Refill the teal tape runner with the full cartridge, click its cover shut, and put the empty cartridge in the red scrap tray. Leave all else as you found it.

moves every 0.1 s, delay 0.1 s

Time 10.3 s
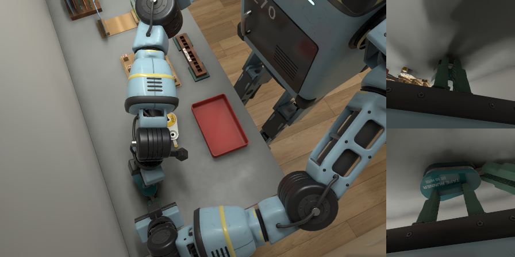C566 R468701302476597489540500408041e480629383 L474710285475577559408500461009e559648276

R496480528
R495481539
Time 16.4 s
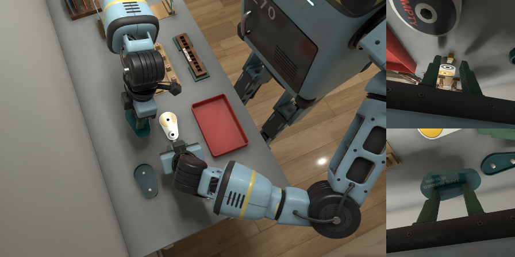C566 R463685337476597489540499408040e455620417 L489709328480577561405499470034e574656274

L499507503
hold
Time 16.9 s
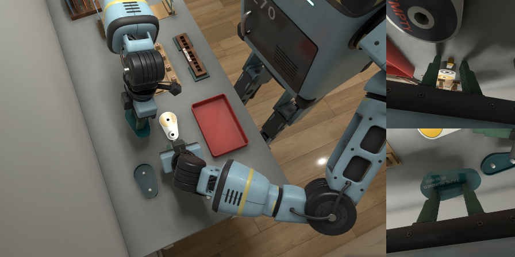C566 R463685337476597489540499408040e456620417 L489711329480577561405499469034e573657275

hold
hold
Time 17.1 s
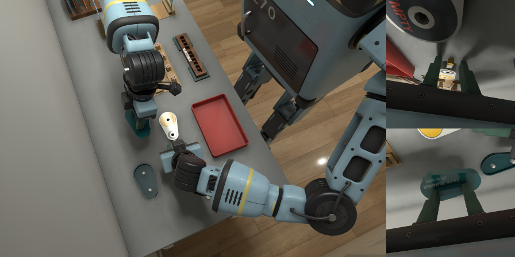C566 R463685337476597489540499408040e456620417 L489711329480577561405499469017e573657275

hold
hold
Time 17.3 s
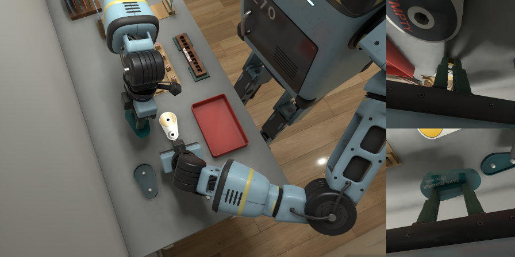C566 R463685337476597489540499408040e455620417 L489711329480577561405499469009e573657275

hold
L500497500
L500491499
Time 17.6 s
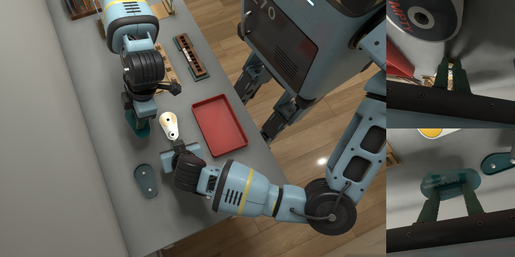C566 R463685337476597489540499408040e455620417 L489710329480577561405499469009e573657275

L498483494
L495475487500499500500
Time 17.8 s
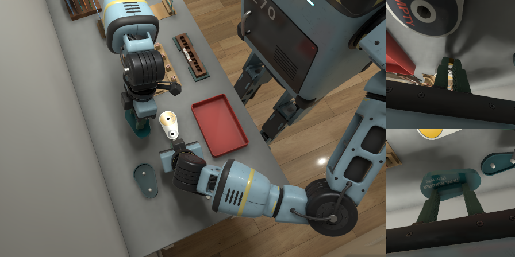C566 R463685337476597489540499408040e455620417 L488707328480577561405499469009e573656274

L492474476e497484489
L488479465501498500500e496483490
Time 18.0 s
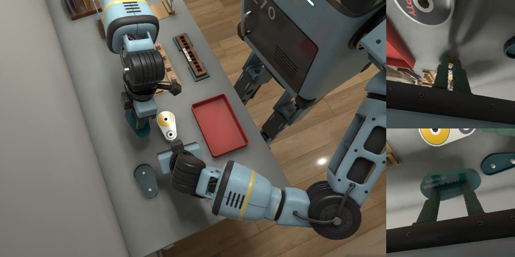C566 R463685337476597489540499408040e455620417 L487701323479577561405499469009e573653271

L485487455501497500500
L482494449500497500500
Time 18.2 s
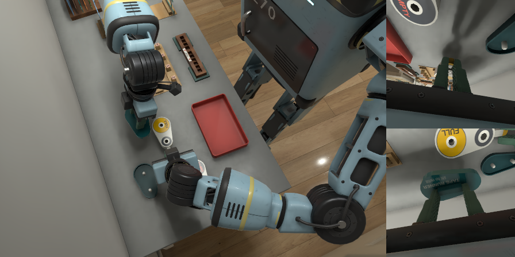C566 R463685337476597489540499408040e456620417 L484698314478576561406499467009e572649270

L482500448500497500500
L483502451500497500500
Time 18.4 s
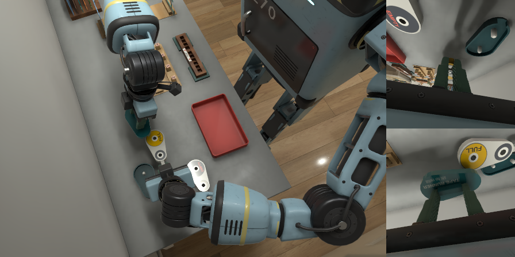C566 R463685337476597489540499408040e456620417 L479698302477576560406499465009e569648270

L486504458
L488507467499498500500
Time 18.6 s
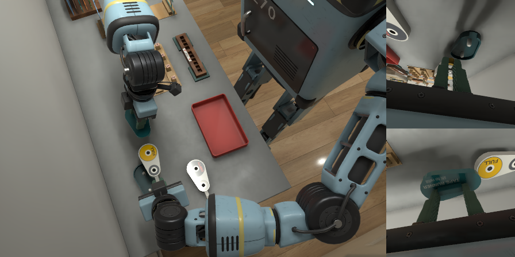C566 R463685337476597489540499408040e456620417 L476699293476576560407499463009e565646271

L492509477
L495507486
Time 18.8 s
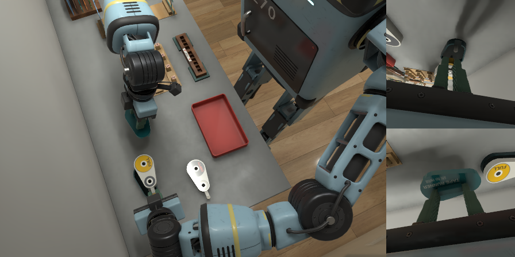C566 R463685337476597489540499408040e456620417 L474701287475576560407499462009e562646272

L498504493500499500500
hold
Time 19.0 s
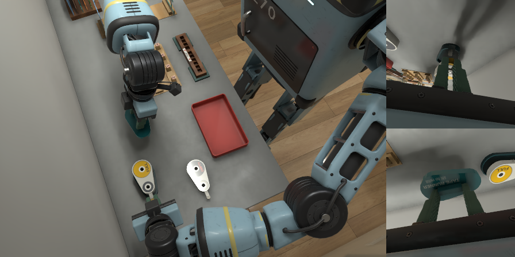C566 R463685337476597489540499408040e456620417 L474702286475576559408499462009e561645273

L500501500
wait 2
L500504501
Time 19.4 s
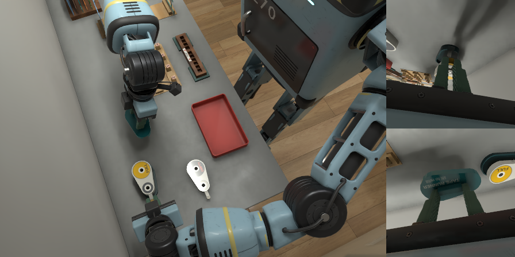C566 R463685337476597489540499408040e456620417 L474702286475576559408499461009e561645273

L501507501
L501511501500499500500
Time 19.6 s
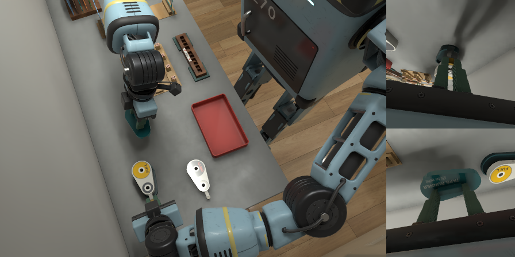C566 R463685337476597489540499408040e456620417 L474703286475576559408499462009e560646274

L501513501
L500514501
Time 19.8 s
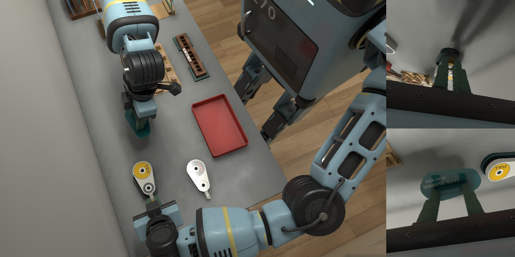C566 R463685337476597489540499408040e456620417 L474705286474576559408500461009e561647274

L500512500
L500509500
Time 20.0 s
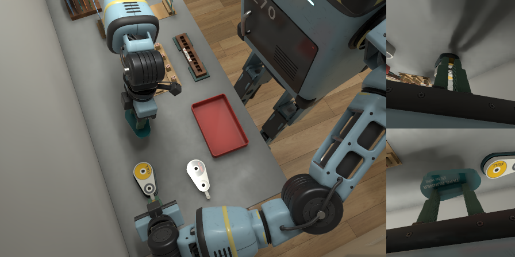C566 R463685337476597489540499408040e456620417 L474708286474576559408499461009e560648276

L500506500
hold
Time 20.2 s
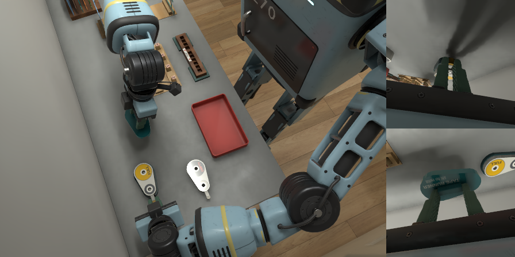C566 R463685337476597489540499408040e456620417 L474710286474576559408499461009e559649276

hold
L501501500500500500525
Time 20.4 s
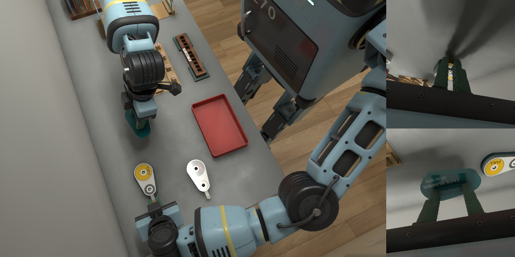C566 R463685337476597489540499408040e456620417 L474710286474576559408499461009e559649276

hold
hold
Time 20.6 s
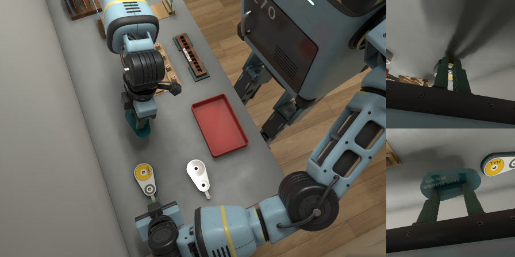C566 R463685337476597489540499408040e456620417 L474711286474576559408499461022e559649276

hold
L499499500
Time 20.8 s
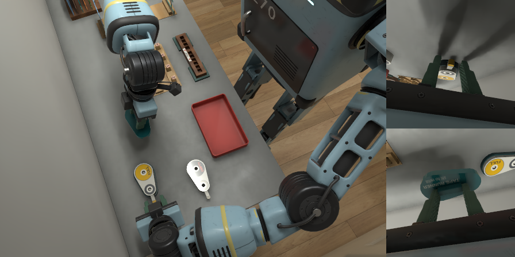C566 R463685337476597489540499408040e456620417 L474711286474576559408499461034e559649276

L499496500
L500492500
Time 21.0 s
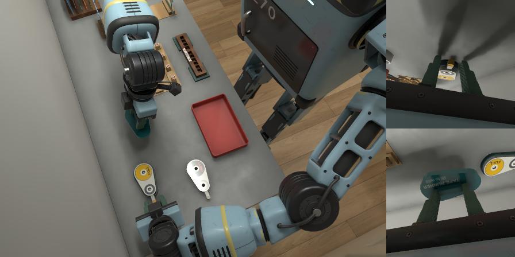C566 R463685337476597489540499408040e456620417 L474710286474576559408499461034e559649276

L503486500499500499500
R500500498 L507481501498500499500
